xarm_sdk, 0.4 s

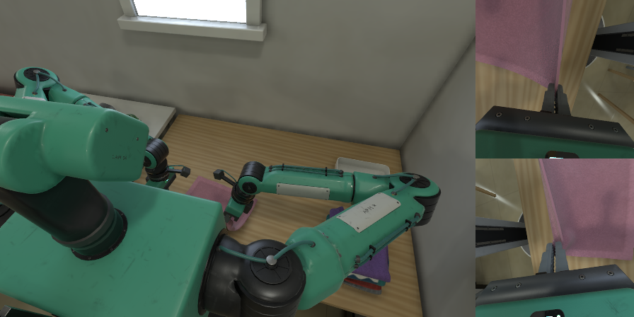R 310 -79 119, -22 37 -90, 97 -1 -24, 4. L 310 142 121, -24 -4 -97, -97 0 24, 3. Base. Camera -28 -255 871, 60 22 -77, 28 -96 -5
right.set_servo_cartesian([310.1, -78.5, 119.4, -165.3, -20.8, 84.2])
right.set_gripper_position(34)
left.set_servo_cartesian([309.8, 142.2, 120.7, 166.3, -2.3, -89.5])
left.set_gripper_position(23)
base.move(0.0, 0.0, 0.0)

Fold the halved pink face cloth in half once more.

right.set_servo_cartesian([301.2, -73.2, 126.5, -160.6, -19.9, 82.8])
right.set_gripper_position(0)
left.set_servo_cartesian([300.0, 149.4, 127.9, 162.1, -2.2, -89.2])
left.set_gripper_position(3)
base.move(0.1, 0.0, 0.0)
